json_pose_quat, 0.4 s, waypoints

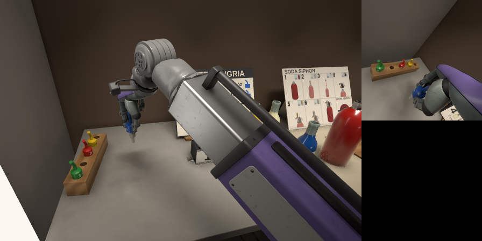R 432 514 196, 1 1 -100, 69 73 1, 21, tips 15 28 122, 24 64 123, 6 65 123, -8 28 64, -17 31 56. Base. Camera -30 328 466, 88 9 -46, 11 -99 3
{"arm": {"position": [0.432, 0.514, 0.196], "rotation": [0.001, 0.371, 0.929, 0.005], "gripper": 0.021, "thumb": [0.015, 0.028, 0.122], "index": [0.024, 0.064, 0.123], "middle": [0.006, 0.065, 0.123], "ring": [-0.008, 0.028, 0.064], "little": [-0.017, 0.031, 0.056]}, "base": [0.000, 0.000, 0.000]}

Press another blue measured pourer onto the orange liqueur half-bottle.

{"arm": {"position": [0.458, 0.417, 0.242], "rotation": [-0.002, 0.375, 0.927, -0.001], "gripper": 0.007, "thumb": [0.017, 0.043, 0.117], "index": [0.023, 0.057, 0.121], "middle": [0.006, 0.057, 0.120], "ring": [-0.008, 0.029, 0.063], "little": [-0.016, 0.031, 0.057]}}
